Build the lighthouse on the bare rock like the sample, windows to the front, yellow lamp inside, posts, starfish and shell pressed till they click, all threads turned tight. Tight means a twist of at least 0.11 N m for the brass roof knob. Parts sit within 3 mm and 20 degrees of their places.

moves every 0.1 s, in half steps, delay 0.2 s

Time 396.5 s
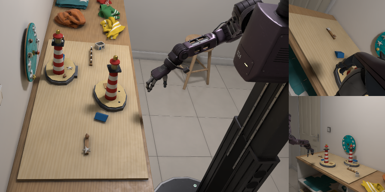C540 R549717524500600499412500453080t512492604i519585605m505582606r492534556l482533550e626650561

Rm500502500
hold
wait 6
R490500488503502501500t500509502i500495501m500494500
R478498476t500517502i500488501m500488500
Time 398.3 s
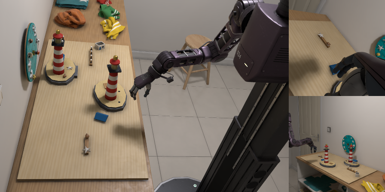C540 R527716502500600500407500463041t512514605i520569606m505568605r492534556l482533550e610668542

R414494411501512502500t500498501i500499500m500500501r500500501l500500501
R414494411501512502500t501508499i500497500m500497500r500500499l501500500
R415494410500512500500t500495501i501500500m500500501r500500501l500500501e414490415
R415494410500512500500i500499500m500499500e404474433
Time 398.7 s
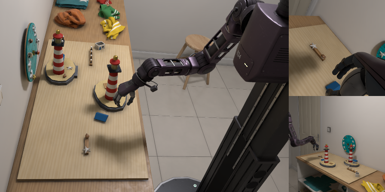C540 R507715482500600500404500472030t513521604i520564605m505564605r492534555l482533550e589674518

R414494411500512500500e396458446
R414494415501512502500e400450438
R419492419501512502500e414446422
R428494425499510503500
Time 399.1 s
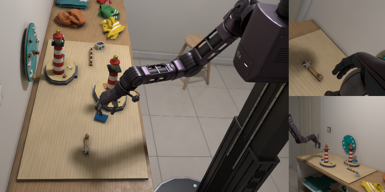C540 R492714467501600501402501478033t513517604i520563605m505563605r492534555l482533550e574669509

R449494443499508503500
R469496463
R488498482
hold
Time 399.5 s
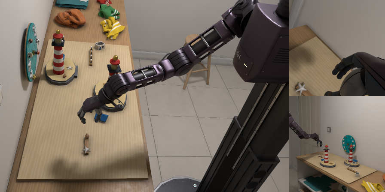C540 R478713453500600501401500485034t513517604i520563605m505563605r492534556l482533550e558657491

hold
R503500501
hold
hold
hold
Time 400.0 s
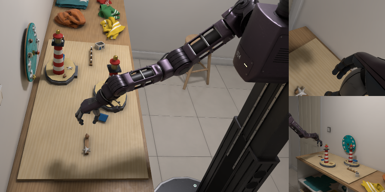C540 R478713453500600501401500485034t513517604i520563605m505563605r492534556l482533550e558656490

R504498500
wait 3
R502500499
R502508499e499506498
R502520499e499520498
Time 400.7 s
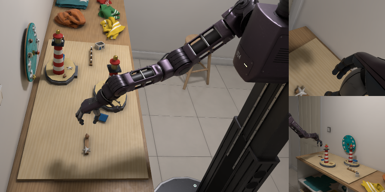C540 R478713453500600501401500485034t513517604i520563605m505563605r492534556l482533550e558657490

R502536499e499534498
R502550499e498542497
R502554499e498544497
R502548499e499544498
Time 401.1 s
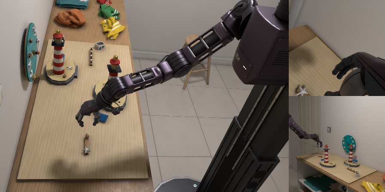C540 R478717453500600501401500485034t513517604i520563605m505563605r492534556l482533550e558660490

R503542498e499544498
R503542498e499542498
R503542498e499542498
R502540499e500542500
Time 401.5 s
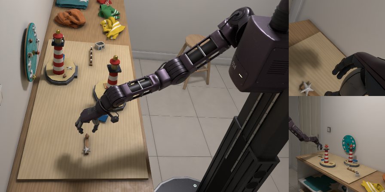C540 R478727453500600501401500485034t513517604i520563605m505563605r492534556l482533550e558668490

R502538499e500542500
R502540499e500542500
R502540499e498544501
R502532499e499546503
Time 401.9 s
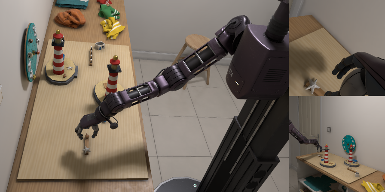C540 R478737453500600501401500485034t513517604i520563605m505563605r492534556l482533550e558679490

R502516499e500534504
Re499516503
hold
hold
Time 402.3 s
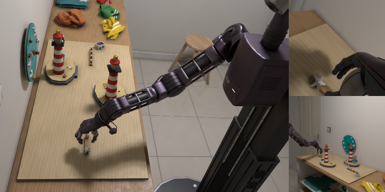C540 R478742453500600501401500485034t513516604i520563605m505563605r492534556l482533550e558685490

hold
R503506491
R505514482499502498500
R506524477e489486483
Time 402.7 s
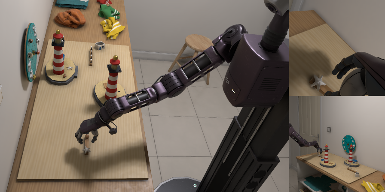C540 R478742452500600501401500485034t513516604i520563605m505563605r492534556l482533550e558685490

R506530477e486482483
R505530485e487482484
R503524493e490484485
R501512497
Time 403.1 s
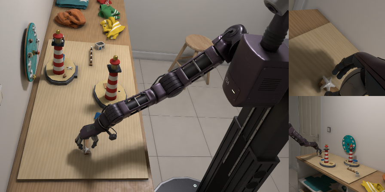C540 R479747449501600500401501486034t513516604i520563605m505563605r492534556l482533550e556683487

R502504499
hold
Rt500505500i500496500m500495500
hold
Ri500496500m500495500
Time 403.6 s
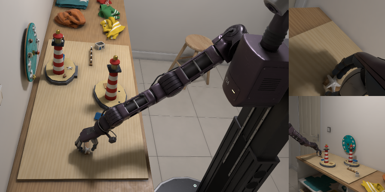C540 R479750448501600500401501486034t513516604i520563605m505563605r492534556l482533550e555681485

Rt500504500i500496500m500495500
Rt500504500i500496500m500495500
Ri500496500m500495500
Rt499504500i500495500m500495500
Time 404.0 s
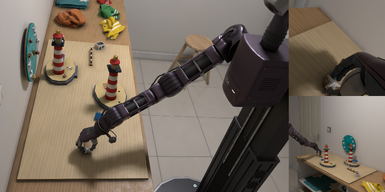C540 R479750448501600500401501486023t513522604i520558605m505557605r492534556l482533550e555681485

Rt499504500i500495500m500497500
Rt500504500i500495500m500500499
Rt500502500i500499500m500498499
Rt501505498i499497499m500495498r500500499l501500499
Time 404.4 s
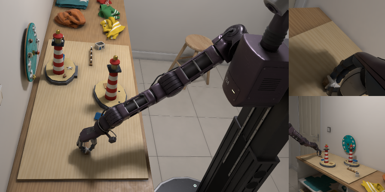C540 R479749448501600500401501486014t512526605i520553606m505553606r492534556l482533550e555681485

Rt501506497i499496498m500494498r500500497l501500498
Rt501507498i499494498m500494499
Rl500500498
Rt500506499r500500498l500500498
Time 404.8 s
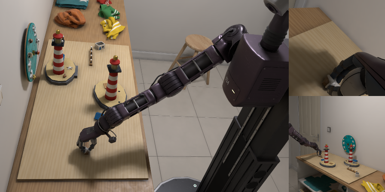C540 R479750448501600500401501486011t513528604i520552605m505552605r492534554l482533549e555681485

Ri499496499r500500498l500500498
Rr500500498l500500498
hold
R502496499
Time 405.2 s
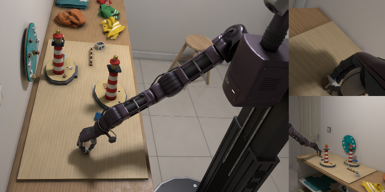C540 R479749448500600500401500486011t513528604i520551605m505551606r492534551l482533546e555681485

R502484499r500501499l500501499
R504470502e505512533
R508456509t501508498m500496498r500501499l500501499e504518550
R519458526e514526565
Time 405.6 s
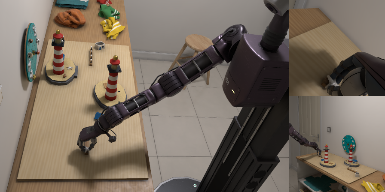C540 R479747448501600500401501486010t513527604i520551605m505550606r492534550l482534545e555682488

R533468548500502500500t501509497i500496499m500495498r500501498l500501498e527536578
R547480569500504500500e541542593
R558486586500504500500e550540603
R564488595500504500500e555532607
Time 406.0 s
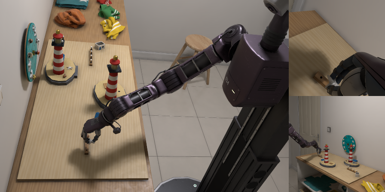C540 R483741455500600500401500487010t513528604i520551605m506550605r492535548l482535544e558686498

R566490598500504500500e558522605
R565490596500504500500e559512602
R565490596500504500500r499501499
R564490595
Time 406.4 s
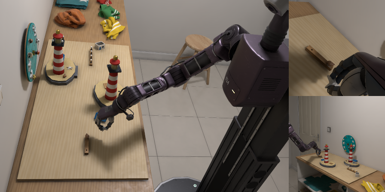C540 R495738474500600500401500490010t513528604i520551605m506550606r492535548l482535543e568693518

R563490597500504500500
R565488596499504498500
R564488595501504497500
R564490595502504499500
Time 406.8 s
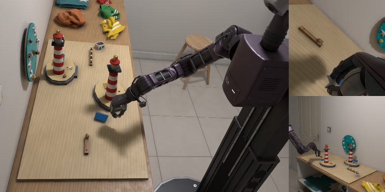C540 R509736495500600500400500492010t513528604i520551605m506550606r491536547l481535543e584691542

R562490596500504500500e571454580
R560492600500504500500e568442580
R554494601500504500500
R536500603502506499500
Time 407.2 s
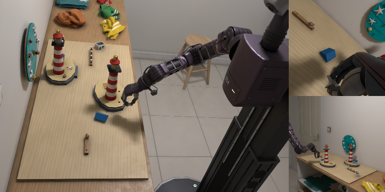C540 R521734515500600499400500495010t513528604i520551605m506550606r491536547l481535543e597682559

R508508604
R476516599502506499500
R445526588
R426530574500504500500
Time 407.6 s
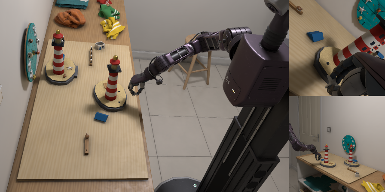C540 R524735535500600500400500498010t513528604i520551605m506550606r491536547l481535543e602670569

R423530562500504500500
R436522544
R455514529501502502500
R475508514501502502500
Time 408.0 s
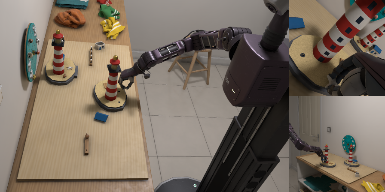C540 R512741547501600499400501501010t513528604i520551605m506550606r491536547l481535543e595671567

hold
R500500500
hold
hold
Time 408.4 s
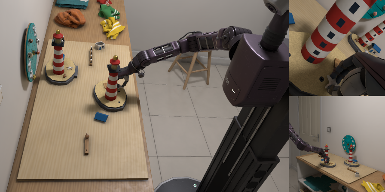C540 R507742550500600500400500502010t513528604i520551605m506550606r491536547l481535543e591673565

R500502488500498500500
R498506478
R499510472500496500500
R500512474
R499512484
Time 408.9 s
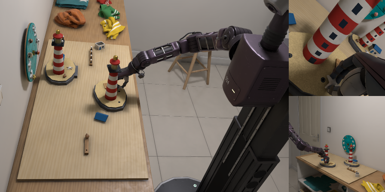C540 R507743549500600500400500501010t513528604i520551605m506550606r491536547l481535543e591673564

R500510493
R501506497
hold
hold
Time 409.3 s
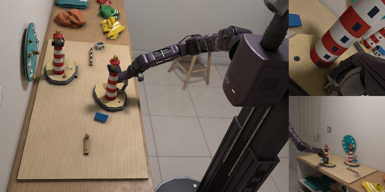C540 R506745546500600500400500499010t513528604i520551605m506550605r491536547l481535543e590676562

Rt500504499i499498499m500498499
Rt500501500i500501500m500500501
Rt500498500i500502500m500502500
Rt500496500i500504500m500505500
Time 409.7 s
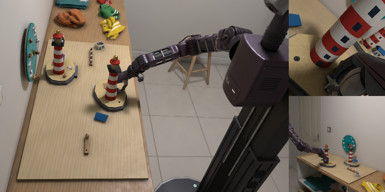C540 R506745546500600500400500499010t513528604i520551605m506550605r491536547l481535543e590676562

Rt500492500i500508500m500510500r500500501l500500501
Rt499490500i500509500m500511500r500500503l501498504
Rt499490500i500508500m500509500r500499504l500499503
Rt499492500i500506500m500506500r500498506l501498504
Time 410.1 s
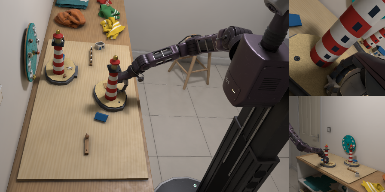C540 R507745546500600500400500500023t513522604i520558605m506558605r491536548l482535544e590676562

Rl500499503
Rt500503500i500501500m500501500r500499504l501499503
Rt501510499i500497500m500497500r500500501l500500501
Rt501512499i499495500m500495500r500500498l501500498
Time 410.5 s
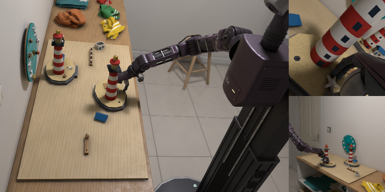C540 R507745546500600500400500500034t512516604i520562605m505563605r491534554l482533549e590676562

hold
R502498499t500506499r500500498
R502488499t499493501i500500501m500501500r500500502l500500502
R501474502m500502501r500500502
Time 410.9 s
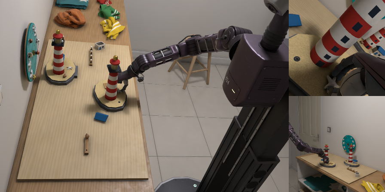C540 R506745545500600500400500499019t513527603i519559605m505558605r491534552l482533547e590676562

R499470506500504500500i501501500
Rr500500501l500500501
Rr500500501
hold
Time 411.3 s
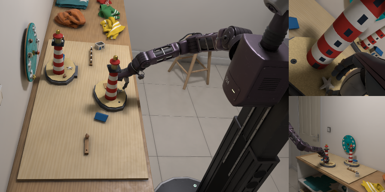C540 R506741546500600500400500501027t512520604i520559605m506560605r491534555l482533549e590674564

Rt501495500i500505500m500504500
R499494503500504500500t501488500i500512500m500512500
R499488510500508500500
R496474524500516500500i500507500
R493464538500524500500
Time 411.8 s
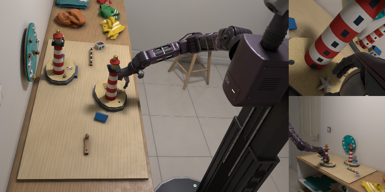C540 R506740547500600499400500504046t513510604i520569605m506569606r491534555l482533550e591673564

R493454548500532500500
R492450550502536499500
R492450550502534499500
R492454546500532500500
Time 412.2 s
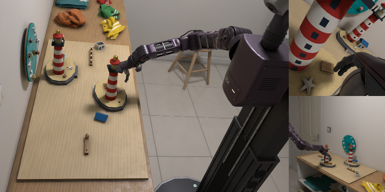C540 R505732556500600499403500523051t513507604i520571605m506572605r491534555l482533550e591670566

R494466535500524500500
R495476522500516500500
hold
hold
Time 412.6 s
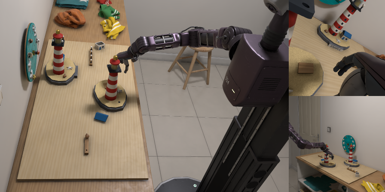C540 R503725563500600499408500539051t513507604i520571605m506572605r491534555l482533550e591668567

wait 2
R502498499
B500498500
B502493500
B504484499
R498502501 B506475498
